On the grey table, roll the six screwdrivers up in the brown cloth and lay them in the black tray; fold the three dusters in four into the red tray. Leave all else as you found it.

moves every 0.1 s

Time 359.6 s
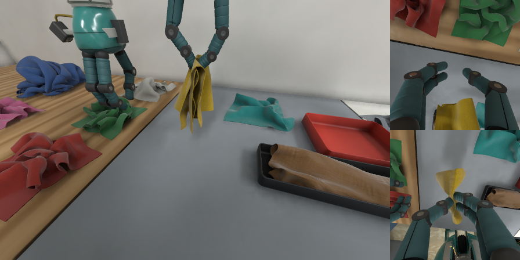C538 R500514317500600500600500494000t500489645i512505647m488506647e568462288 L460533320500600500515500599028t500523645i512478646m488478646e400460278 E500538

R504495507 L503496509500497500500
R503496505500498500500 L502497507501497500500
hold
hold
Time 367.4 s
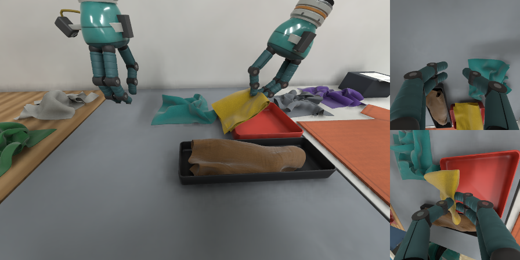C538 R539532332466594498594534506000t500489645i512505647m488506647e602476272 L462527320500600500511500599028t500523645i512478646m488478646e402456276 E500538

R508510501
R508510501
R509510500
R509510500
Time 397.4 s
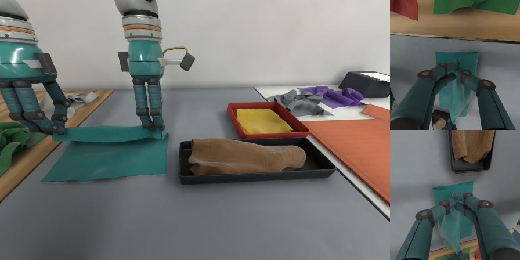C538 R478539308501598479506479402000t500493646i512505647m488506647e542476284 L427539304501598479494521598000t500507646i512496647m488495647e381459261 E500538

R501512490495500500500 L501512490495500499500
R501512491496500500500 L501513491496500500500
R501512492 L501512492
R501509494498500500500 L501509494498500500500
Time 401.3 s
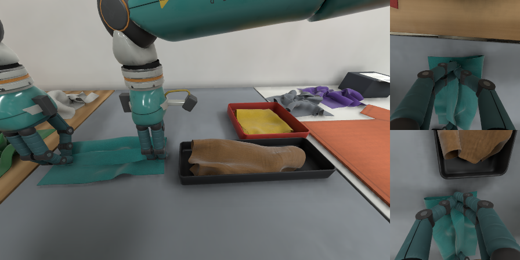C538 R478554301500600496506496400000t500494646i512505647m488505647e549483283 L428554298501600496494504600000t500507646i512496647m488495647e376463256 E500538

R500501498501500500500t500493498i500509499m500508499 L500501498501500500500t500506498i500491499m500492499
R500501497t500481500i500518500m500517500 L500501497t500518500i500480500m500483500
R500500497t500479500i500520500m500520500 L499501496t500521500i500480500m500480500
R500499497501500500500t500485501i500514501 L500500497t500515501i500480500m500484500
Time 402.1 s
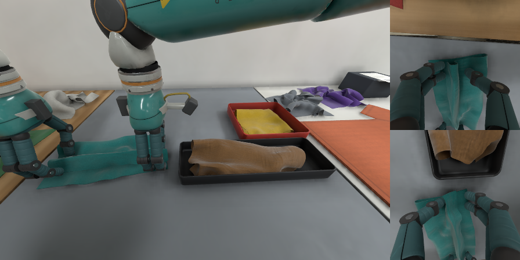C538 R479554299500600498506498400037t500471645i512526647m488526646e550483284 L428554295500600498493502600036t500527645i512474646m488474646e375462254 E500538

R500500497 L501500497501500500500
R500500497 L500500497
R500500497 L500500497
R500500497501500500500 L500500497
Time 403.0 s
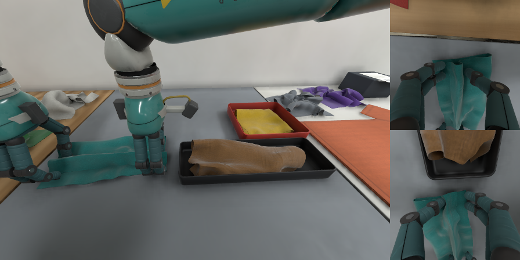C538 R479554297500600500506500400036t500472645i512526646m488526646e551483284 L428554293500600500494500600036t500527645i512474646m488474646e374462253 E500538

R500498500 L500498500
R500495500 L500495500
R500492500 L500493500e500493500
R499491499 L501492499
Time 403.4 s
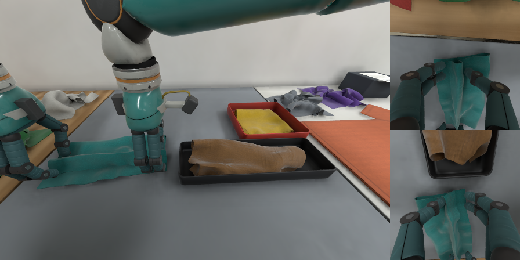C538 R479551297500600500506500400036t500472645i512526646m488526646e552481284 L428552293499600500493500600036t500527645i512474646m488474646e374460253 E500538

R498492497 L502491497
R498492495 L502492495
R498494495 L502493495
R498495496 L502495495
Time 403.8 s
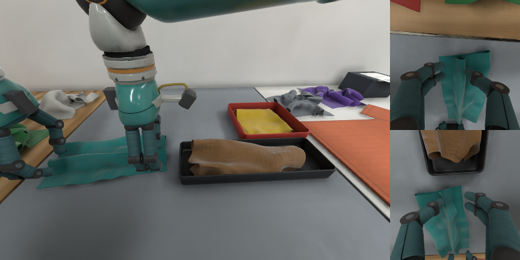C538 R478548295500600500506500400036t500472645i512526646m488526646e551480284 L429548291500600500494499600036t500527645i512474646m488474646e374458252 E500538

R498497496 L502497496
R499498497 L501498498
hold
hold
R500500500
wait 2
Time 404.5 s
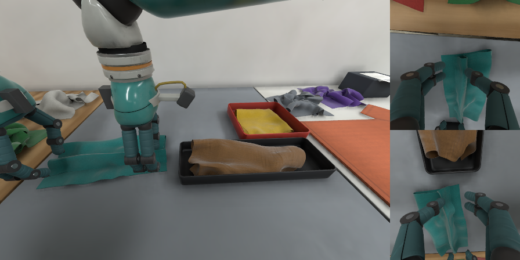C538 R477547294500600500506500400036t500472645i512526646m488526646e551479284 L429547290500600500494500600036t500527645i512474646m488474646e373458251 E500538

R500503500 L500502499
R500505499 L500504498
R500506499 L500505498
R500506499 L500505498
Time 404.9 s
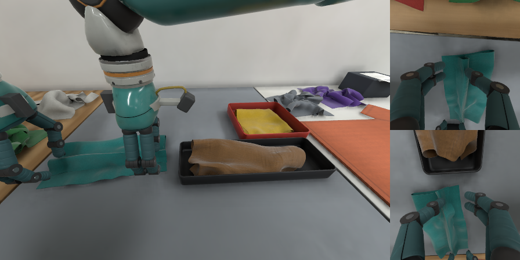C538 R477549294500600500506500400036t500472645i512526646m488526646e551480284 L429549289500600500494500600036t500527645i512474646m488474646e373458251 E500538

R500505498 L500505498
R500505497 L500505497
R500504496 L500505496
R500504496 L500505496
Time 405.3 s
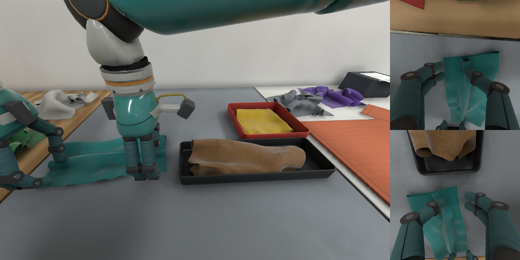C538 R477551292500600500506500400036t500472645i512526646m488526646e551482284 L429551288500600500493500600036t500527645i512474646m488474646e373459251 E500538

R500504496 L500504496
R500504496 L501504495
R501503496 L500504495
R501502496 L500503495
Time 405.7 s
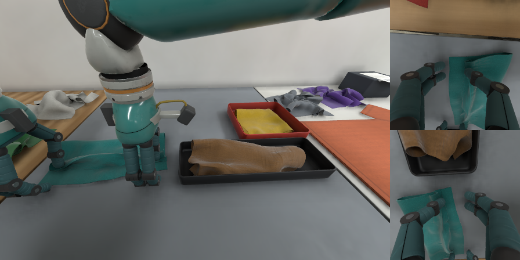C538 R478553290500600500506500400036t500473645i512526646m488526646e551482284 L430553286499600500493500600036t500527645i512474646m488474646e373460251 E500538

R500502495 L500502495
R500501495 L501501494
R500501496
L500500499
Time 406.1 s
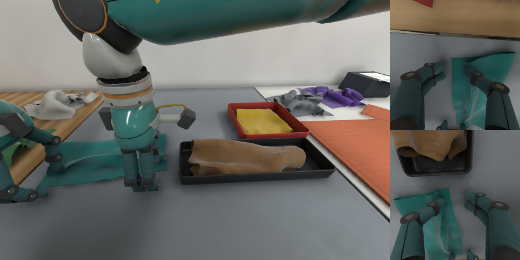C538 R478553289500600500506500400036t500473645i512526646m488526646e552483284 L430553284499600501494499600036t500527645i512474646m488474646e372461250 E500538

R500500500
hold
Rt500504500i500496500m500496500 Lt500496500i500503500m500504500
R500496501 L500497501i500504500
R500492501t500500501i500499500m500499500 L500493502t500499500i500501500m500501500
R500489503t500504499i500497499m500497499 L500489503t500496499i500503499m500503499
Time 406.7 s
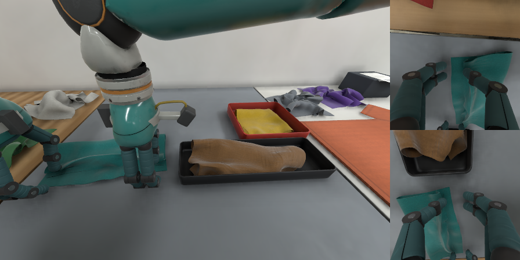C538 R478552289500600500506500400030t500476645i512523646m488523646e552482284 L430552284500600500493500600030t500524645i512476646m488477646e372460250 E500538

R499488505t500502500i500499500m500498500 L499487505t500499500i500502500m500501500
R498489509t500506498i500496499m500496499 L498488508499500499500t500496499i500503499m500503499
R498491511499499500500t500510497i500492498m500492498 L498491511t500491497i500507498m500507498
R497494514t500502500i500499500m500499500 L497494513499499500500t500501501i500500501m500500501
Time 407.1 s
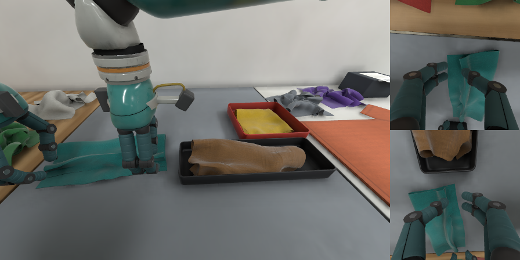C538 R477547292500600500506500400024t500479644i512520646m488520646e551479284 L429547287500600500493500600025t500521644i512479646m488479646e372457250 E500538

R497496516499499500500t500496502i500502501m500503501 L497496515498498500500m500498501
R497497516498498500500 L497497516t500505502
R497497517 L497498515499499500500
R497498517499499500500 L497499515499499500500e506498508
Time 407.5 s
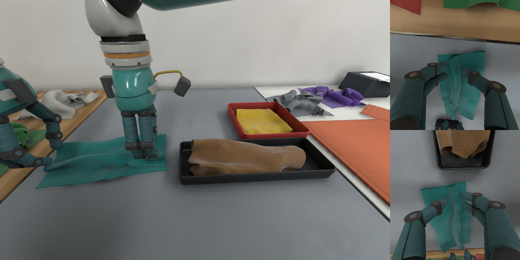C538 R476545299500600497509497400026t500478646i512521646m488521646e548478284 L428545294501600497491503600026t500522645i512479647m488479646e374458252 E500538

R497500517499499500500 L497500516499499500500
R497502517499498500500i500501500 L497501516499498501500
R496503517499498500500 L497502515499498501500
R496504516499499500500 L496504516499499500500
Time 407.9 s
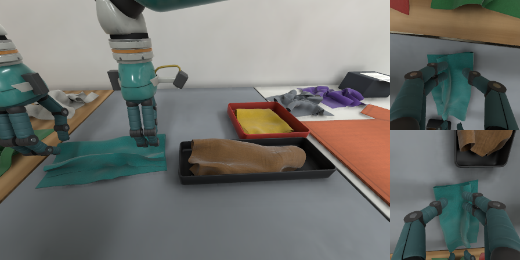C538 R474545306500600495511495401027t500478646i512521646m488522646e544478284 L427546300500600495489505599027t500522645i512479647m488479646e377458256 E500538

R497505516499499500500 L496505515499499500500
R497506515499499500500 L497507513499498500500
R497507513499499500500 L498508512499499500500
R498508509 L499508508
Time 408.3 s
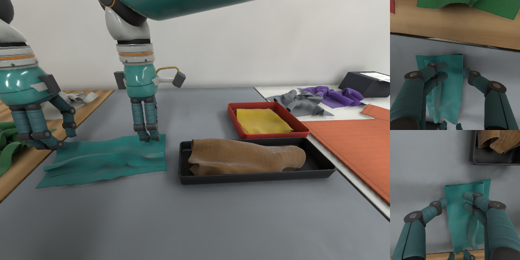C538 R473548313501600493513493401027t500478646i512521646m488522646e538479282 L425549307500600493487507599027t500522645i512479647m488479646e379461259 E500538

R499508505 L499507505
R500507503 L500507502
R500506502 L500506501
hold
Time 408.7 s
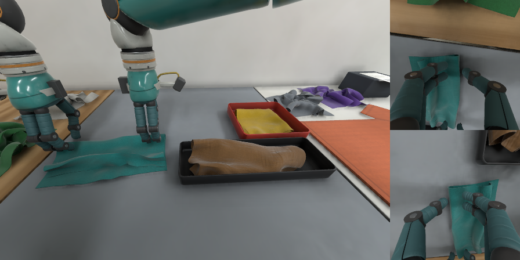C538 R473551315501600493513493401027t500478646i512521646m488522646e536480281 L425551308500600493487507599027t500522645i512479647m488479646e380463260 E500538

hold
hold
R500502498 L500502498
R500504497 L501503496
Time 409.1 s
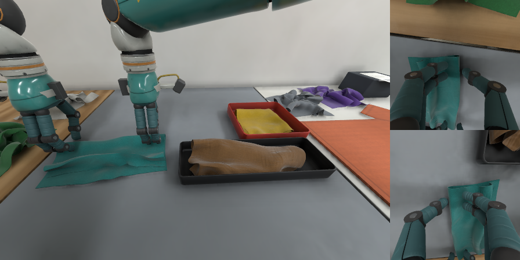C538 R472552314501600493513493401027t500478646i512521646m488522646e536480281 L425552308500600493487507599027t500522645i512479647m488479646e380463260 E500538

R500504498 L501504496
R500504498 L501504497
R500505498 L500505498
R500505499 L500505499
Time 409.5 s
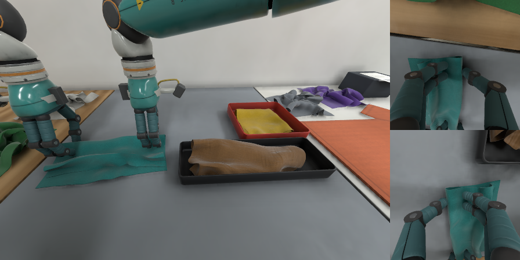C538 R473554314501600493513493401027t500478646i512521646m488522646e536482281 L425554307500600493487507599027t500522645i512479647m488479646e380464260 E500538

R500503500
hold
Rt500499500
hold
Rt500504500i500496500m500497500 L500502499t500497500i500504500m500504500
R501502498m500496500 L501502498t500496500i500505500
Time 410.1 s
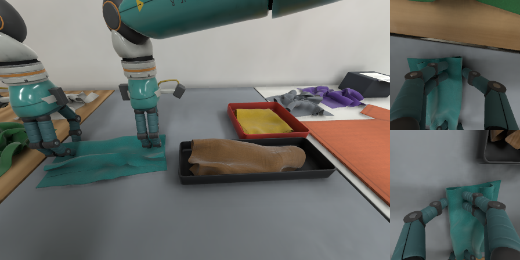C538 R472554314501600494513494401026t500478645i512521646m488521646e536482281 L425554307500600494487506599025t500522645i512479647m488479646e380464260 E500538

R501502497i500496500m500496500 L501502497i500505500m500504500
R501502497t500504500i500496500m500496500 L500502496t500496500i500505500m500504500
R501502496t500504500i500496500m500496500 L500502496t500496500i500505500m500504500
R501502496t500504500i500496500m500496500 L500502496i500505500m500504500
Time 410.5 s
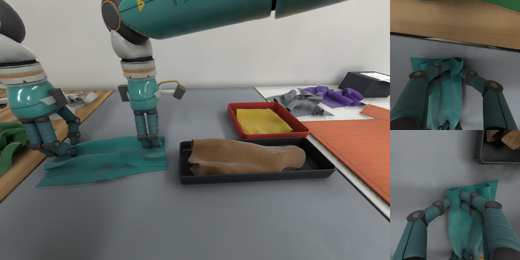C538 R473554312501600493513493401015t500484645i512515646m488516646e537482281 L426554306500600494487506599014t500516645i512486646m488485646e379464259 E500538

R501502497t500504500i500496500m500496500 L500502496t500496500i500505500m500505500
R501502497t500504500i500496500m500496500 L500502496i500505500
R501502497t500504500i500496500m500496500 L499502496t500496500i500505500m500505500
R501502497t500505500i500496500m500496500 L499502496t500496500i500505500m500505500
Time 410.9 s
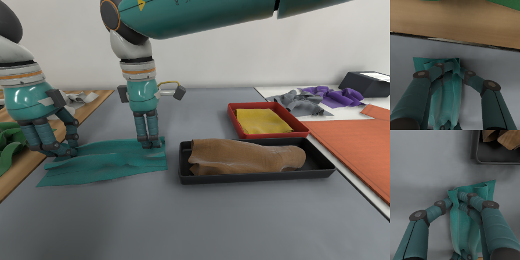C538 R473554311501600493513493401009t500486645i512512646m488512646e538482282 L426554304500600494487506599007t500514645i512491646m488489647e379463259 E500538

R501502497t500505500i500495500m500495500 L499502496t500496500i500505500m500505500
Rt500506500i500495500m500495500 Lt500496500i500505500m500505500
Rt500501500i500494500m500495500 Lt500495500i500505500m500505500
Rt500501499i500493499m500494500 Lt500500499i500506500m500506500
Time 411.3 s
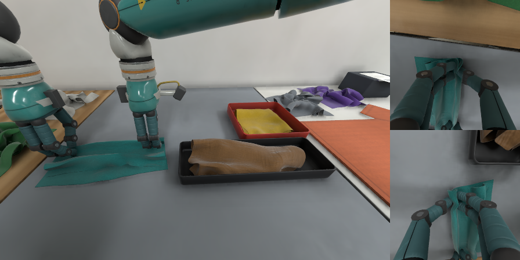C538 R473554311501600493513493401006t500486647i512510648m488509647e539482282 L426554304500600494487506599001t500512646i512494648m488494647e379463258 E500538

R500503499i500498499m500493500 Lt500500499i500501499m500506499
Rm500493499 Lt500494498i500505498m500503498
Rt500504499i500496499m500497499 L499503500t500487495i500508496m500506496
Rt500510496i500491497m500494496 Lt500482493i500512495m500510495
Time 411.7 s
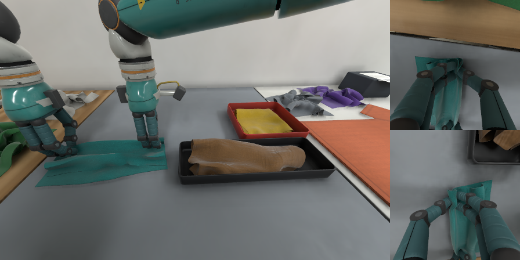C538 R473554310501600493513493401006t500485647i512510648m488506648e538482282 L426554304500600494487506599000t500511646i512495647m488496646e379463259 E500538

Rt500515494i500487495m500490495 Lt500483492i500513493m500511494
Rt500518492i500485494m500487494 Li500513494
hold
Lm500511495
Ri500486494
R501501500 L499501499
R501499499 L499499498
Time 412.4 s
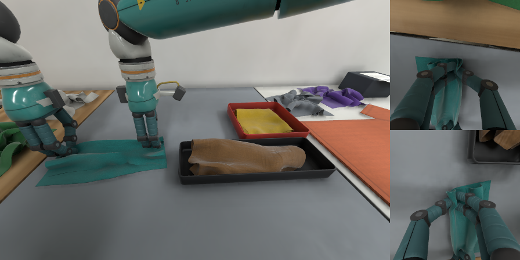C538 R473554310501600493513493401003t500487646i512509647m488505646e539482282 L426554304501600494487506599000t500510645i512495647m488496646e379463258 E500538

R502495497 L500495496
R502490494 L500491494
R502488492 L500488493
R502489491501501500500 L500488492
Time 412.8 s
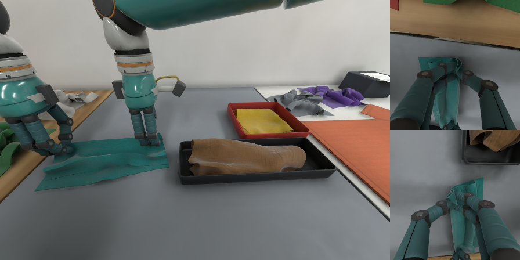C538 R473551308500600493513493401000t500489645i512507647m488504646e541480283 L426551301501600494488506599000t500510645i512495647m488496646e377461257 E500538

R503489491 L500489492501500500500
R503489490 L499490491501501500500
R502490489501501500500 L499490491
R502490490 L499490490500501501500
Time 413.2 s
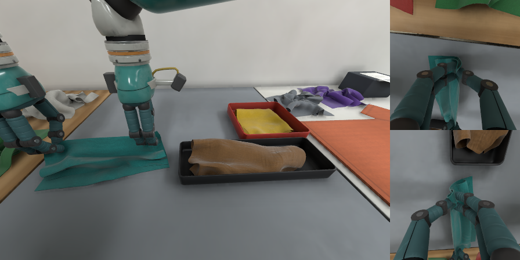C538 R474546304500600494512495401000t500489645i512507647m488504646e545478284 L427546298501600495489505599000t500510645i512495647m488496646e375458254 E500538

R502489490501501499500 L500489490501501501500
R503489489500502499500 L500489491
R503489490 L499490491
R502490490501501500500 L500490491500501500500
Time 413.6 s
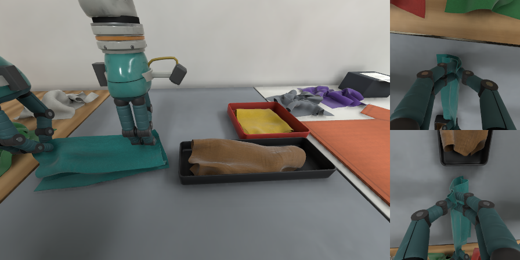C538 R474541299500600496510496401000t500489645i512507647m488504646e547475285 L427541293500600496490504599000t500510645i512495647m488496646e373455251 E500538

R502490489 L499489491501501500500
R502489489501501499500 L499489491501501500500
R502489490 L500490491
R503490490501501499500 L500490491500501501500e497490494
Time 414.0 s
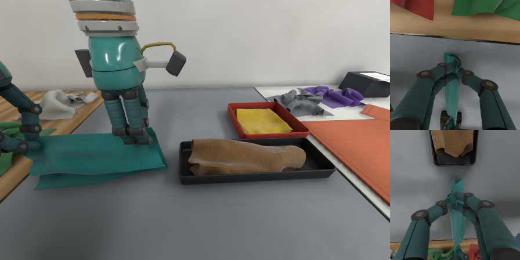C538 R475536294500600498509498400000t500489645i512507647m488504646e549473286 L428536290501600498492502600000t500510645i512495647m488496646e371452248 E500538

R503490489501502500500 L499489491501501501500
R502489489 L499489491
R502489490 L500490491501501500500
R502489490501501499500 L499489492
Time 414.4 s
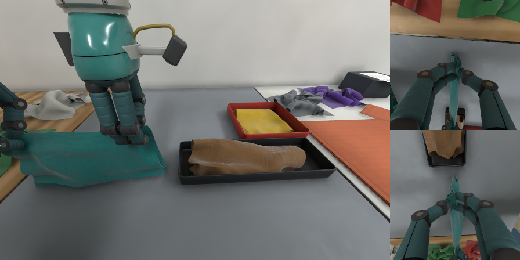C538 R475531289499600499508499400000t500489645i512507647m488504646e550471286 L428532286500600499493501600000t500510645i512495647m488496646e370449244 E500538

R502489491 L499489492
R502488492 L500488493
R502488494500501500500 L500488494500500500500
R502489496 L499489496
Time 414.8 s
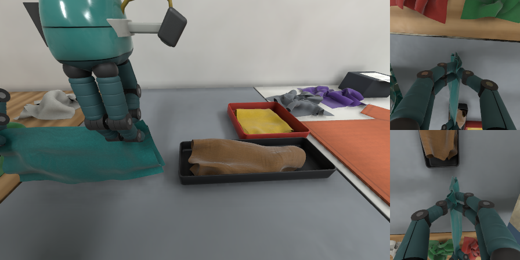C538 R476526286499600500507500400000t500489645i512507647m488504646e551468286 L428526283501600500494500600000t500510645i512495647m488496646e369446241 E500538

R501491498 L499491498
R501493499 L499493499500500501500
R501496499 L499496500
hold
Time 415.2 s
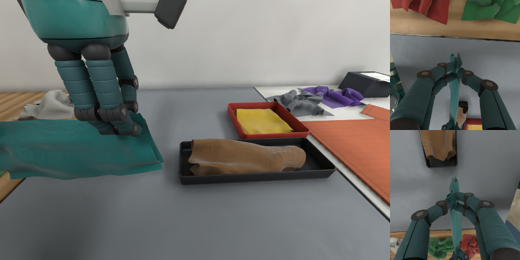C538 R476523285499600500506500400000t500489645i512507647m488504646e551466286 L428523282500600500494500600000t500510645i512495647m488496646e369445240 E500538

hold
hold
hold
hold
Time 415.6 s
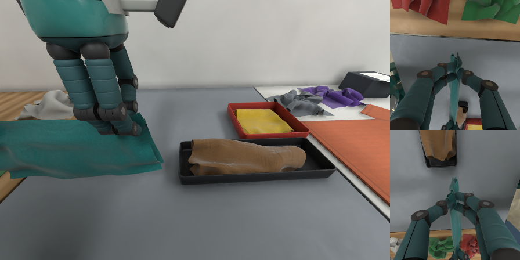C538 R476523285499600500506500400000t500489645i512507647m488504646e551466286 L428523282500600500494500600000t500510645i512495647m488496646e369445240 E500538

hold
hold
hold
hold
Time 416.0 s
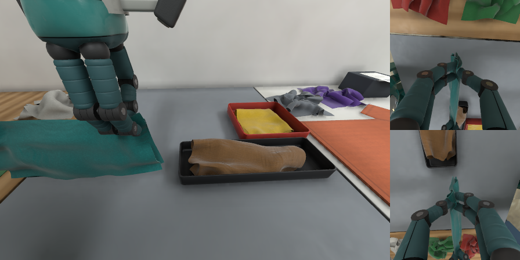C538 R476523285499600500506500400000t500489645i512507647m488504646e551466286 L428523282500600500494500600000t500510645i512495647m488496646e369445240 E500538

hold
hold
hold
hold
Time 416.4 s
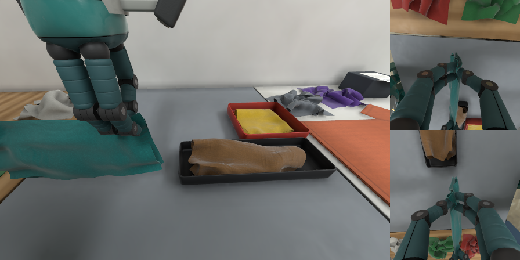C538 R476523285499600500506500400000t500489645i512507647m488504646e551466286 L428523282500600500494500600000t500510645i512495647m488496646e369445240 E500538

hold
hold
hold
R501503501 L498503500
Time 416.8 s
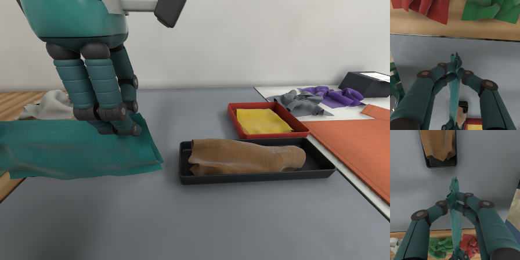C538 R476523285499600500506500400000t500489645i512507647m488504646e551466286 L428523282500600500494500600000t500510645i512495647m488496646e369445240 E500538

R501506501 L498506500
R501510501 L499510501
R501513502 L499512502
R501514503 L498513503
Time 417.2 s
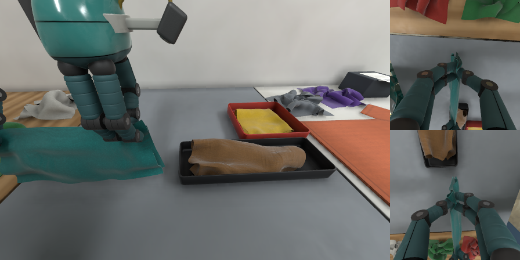C538 R476527285499600500507500400000t500489645i512507647m488504646e551468286 L428527282500600500494500600000t500510645i512495647m488496646e369447242 E500538

R501513505 L498513505
R501512506 L498512506
R501511508 L498512507
R501511510499500499500 L498511509499500500500
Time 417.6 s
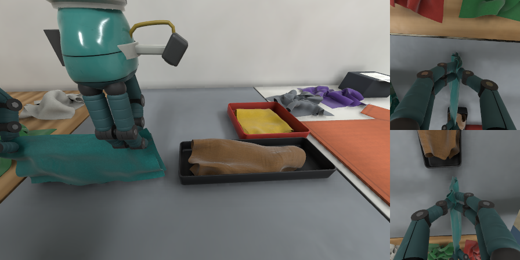C538 R475532288499600500506500400000t500489645i512507647m488504646e551471286 L428532285500600500494500600000t500510645i512495647m488496646e370450244 E500538

R501511510498500499500 L498510510
R500510511 L498509511498499500500
R500509512498500500500 L498509511497499501500
R501509512497500500500 L498509512497500501500
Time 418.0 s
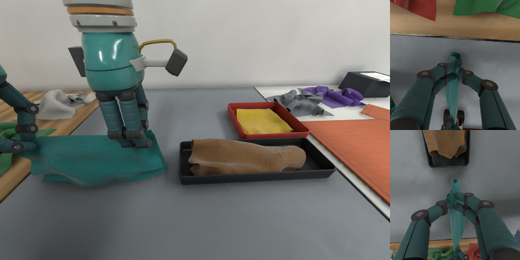C538 R475536292500600497507497400000t500489645i512507647m488504646e550473286 L428536289501600497494503600000t500510645i512495647m488496646e372452248 E500538

R501509511 L498509512498500500500e506503510
R500509511498501499500 L498509511498500500500
R500509511497501499500 L497508511498500500500
R501509512497500499500 L497509512498500500500
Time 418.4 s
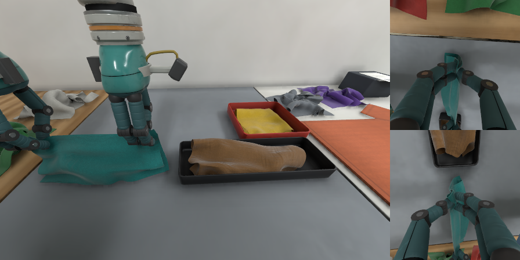C538 R475539297500600493506493400000t500489645i512507647m488504646e548475285 L428539294501600494494506600000t500510645i512495647m488496646e374454252 E500538

R501509512498500500500 L497509512497500501500
R501509512498500500500 L498509511497500501500
R500508512497500499500 L498508512497499500500
R500508512497500499500 L497508512497499500500
